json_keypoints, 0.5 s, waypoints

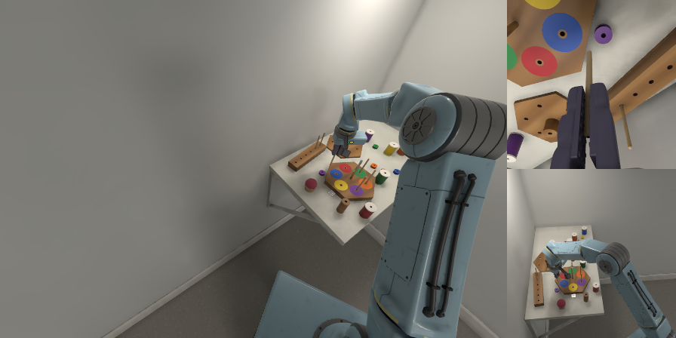R 621 166 137, 2 0 -100, -41 91 0, 4. Base. Camera 10 218 655, 59 28 -76, 43 -90 0
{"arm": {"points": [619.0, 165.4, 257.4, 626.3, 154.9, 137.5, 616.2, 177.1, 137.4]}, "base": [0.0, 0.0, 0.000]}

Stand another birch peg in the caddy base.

{"arm": {"points": [570.0, 102.4, 230.0, 575.8, 92.7, 110.1, 567.6, 111.0, 109.9]}}
